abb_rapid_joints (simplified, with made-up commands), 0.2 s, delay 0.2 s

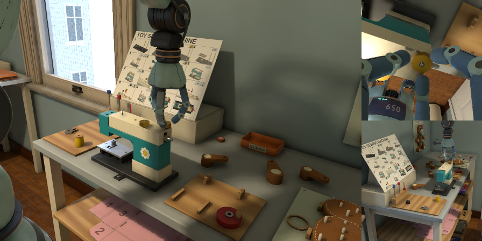R joints 2 12 116 1 44 97, 404 -16 171, 0 0 -100, -17 -98 0, 31, tips 0 -24 146, 22 8 146, -19 13 145. Torso joints 271. Base. Camera -125 -429 435, 76 53 -37, 58 -81 5
MoveAbsJ [2.4,12.1,116.0,0.7,43.8,97.2], v10, fine, tool0;
g_MoveTo 30.8;
Set_thumb [0.0,-24.0,146.0];
Set_index [21.8,7.7,145.5];
Set_middle [-19.4,12.5,145.5];
Set_torso [271.1];
Set_base [0.0,0.0,0.0];

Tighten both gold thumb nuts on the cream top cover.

MoveAbsJ [2.4,11.1,115.4,0.7,45.5,97.2], v30, fine, tool0;
g_MoveTo 35.1;
Set_thumb [0.0,-24.9,146.4];
Set_index [22.8,11.9,146.2];
Set_middle [-21.1,13.0,146.0];
Set_base [0.0,-0.2,0.0];
